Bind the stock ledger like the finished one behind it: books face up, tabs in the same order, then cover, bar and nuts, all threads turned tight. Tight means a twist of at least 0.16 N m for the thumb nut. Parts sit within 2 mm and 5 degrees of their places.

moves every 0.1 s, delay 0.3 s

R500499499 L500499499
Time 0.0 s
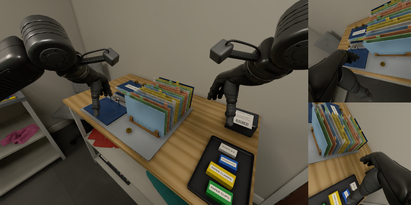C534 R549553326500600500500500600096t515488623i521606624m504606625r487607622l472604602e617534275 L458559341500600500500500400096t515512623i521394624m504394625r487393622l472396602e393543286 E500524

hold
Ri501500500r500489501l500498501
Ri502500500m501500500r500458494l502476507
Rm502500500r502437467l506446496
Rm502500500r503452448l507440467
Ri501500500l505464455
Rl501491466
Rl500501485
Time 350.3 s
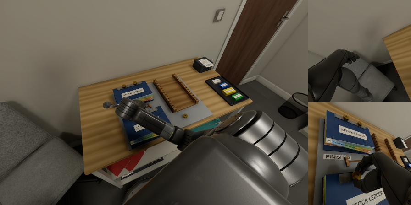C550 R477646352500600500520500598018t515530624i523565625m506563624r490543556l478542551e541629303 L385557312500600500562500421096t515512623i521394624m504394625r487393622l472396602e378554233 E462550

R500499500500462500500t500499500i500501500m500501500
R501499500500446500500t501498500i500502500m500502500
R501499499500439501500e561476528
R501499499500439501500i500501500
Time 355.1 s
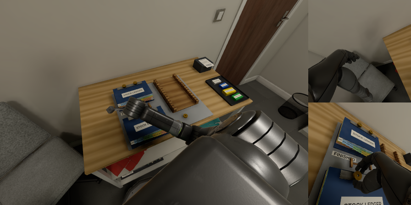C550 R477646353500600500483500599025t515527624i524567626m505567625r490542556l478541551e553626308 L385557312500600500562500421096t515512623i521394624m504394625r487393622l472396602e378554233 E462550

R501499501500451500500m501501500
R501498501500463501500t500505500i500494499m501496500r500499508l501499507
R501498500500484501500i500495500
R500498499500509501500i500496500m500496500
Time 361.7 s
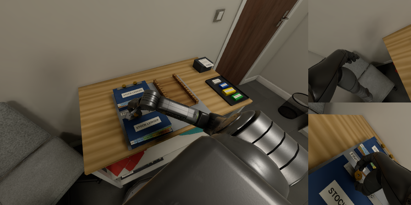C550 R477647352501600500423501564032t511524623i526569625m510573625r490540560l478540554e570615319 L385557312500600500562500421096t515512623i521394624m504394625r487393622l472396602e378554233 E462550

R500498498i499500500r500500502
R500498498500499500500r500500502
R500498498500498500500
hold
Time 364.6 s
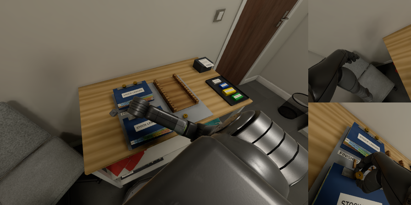C550 R476646352500600500469500595016t508532623i525560625m502567626r491541557l479541552e557624310 L385557312500600500562500421096t515512623i521394624m504394625r487393622l472396602e379554233 E462550

R502499501500481500500t501494500i500506499m500505500r500499502l500499501
R502500500500467500500t504494501i500508500m503504500r499499502
R501500499500451500500t506495501i499508500m503501499r499499505l500499505
R501499500500442500500t505498501i498504500m503498499l500499504
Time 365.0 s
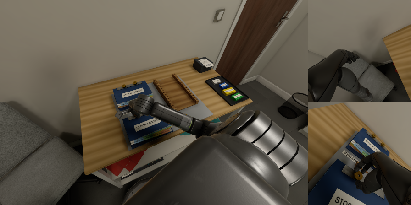C550 R476646352500600500453500588021t507529623i525563625m501569626r491541557l479541552e561622312 L385557312500600500562500421096t515512623i521394624m504394625r487393622l472396602e378554233 E462550

R500498500500445501500t503499501m502498500
R500497500500463502500t502500500i500499500m502499500r500500502l500500502
R500497499500483502500i500499501r500500502
Rt501500500r500500502l501500502
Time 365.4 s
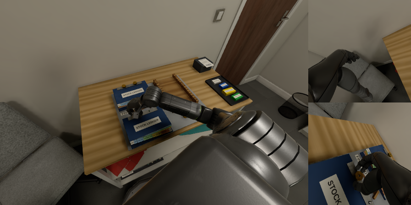C550 R476647352501600500410501543032t513524624i524571625m505571625r490540562l478539556e571612321 L385557312500600500562500421096t515512623i521394624m504394625r487393622l472396602e378554233 E462550

Rr500500502
Rl501500502
R501499500
R501500501500499500500
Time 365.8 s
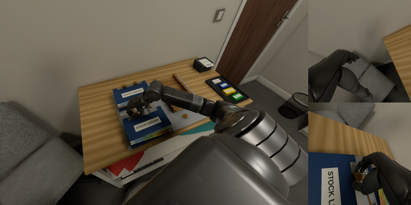C551 R476646352500600500402500521031t515524624i524570626m506570625r490540565l479539558e574606326 L385557312500600500562500421096t515512623i521394624m504394625r487393622l472396602e378554233 E462550

R501500501t500505500i500494500m500495500
hold
R501499499t500505500i500494500m500495500
Rt500504500i500496500m500495500
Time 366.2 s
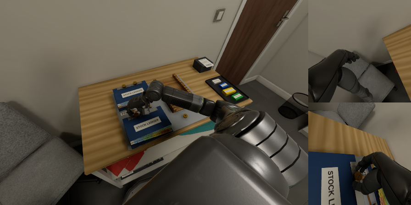C551 R477646352500600500402500520031t515524624i524569626m506570625r490540566l479539560e574606326 L385557312500600500562500421096t515512623i521394624m504394625r487393622l472396602e378554233 E462550

Rt501507498i499495498m500496498
Rt502522492i498487495m500489495r500501498l500500498
Rt504536484i497481492m499483491r500500497
Rt505538482i497480492m499481491r500500497l501500497
R500498499500512500500t505538482i497479492m499481491r500500497
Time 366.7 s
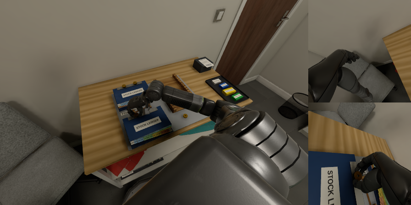C551 R477647352500600500402500520019t515529624i524563625m506565625r490540565l479539559e575606326 L385557312500600500562500421096t515512623i521394624m504394625r487393622l472396602e378554233 E462550

R500498499500532499500t505537482r500500497l501500498
R500498499500549499500r500500497l500500498
R500498499500557500500t508537482r500500497l500500498
R501498500501547500500
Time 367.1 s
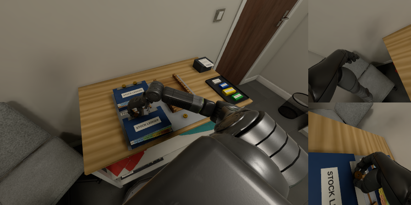C551 R477647352500600500404500529016t514531624i526562625m505563624r490540562l479539556e574606325 L385557312500600500562500421096t515512623i521394624m504394625r487393622l472396602e378554233 E462550

R502498501501526500500t517536482m500479490r500501498l500501498
Rt521535483m500478490r500501498l500501498
hold
Rt523536482i494483492r500501499l500501498
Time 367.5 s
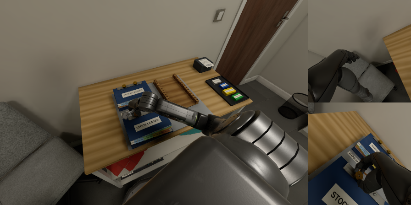C550 R477647352500600500441500581013t503534622i526558624m506566625r490540559l479539554e567618316 L385557312500600500562500421096t515512623i521394624m504394625r487393622l472396602e379554233 E462550

Rt517528489i495486494m496483492l500501499
R501498499500494499500t506510498i498495498m498494498l500500501
R501498499500487499500t499500500i500499500m499500500r500499501
R502498500500483500500t499499500i501500500m501501500
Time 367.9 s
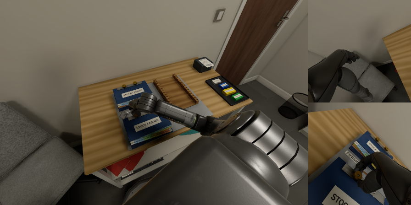C551 R477647352499600500444500583014t505533622i526560625m510565625r490541557l478541551e566619315 L385557312500600500562500421096t515512623i521394624m504394625r487393622l472396602e378554233 E462550

R502498500500483500500t500499500i500501500m501501500
R501499500500484500500t500498499i500501499m501502499
R500499499500483500500t502493500i499505499m500505499r500500501l500499501
R500499499500474500500t506493501i498507499m498506500r500500502l500500502
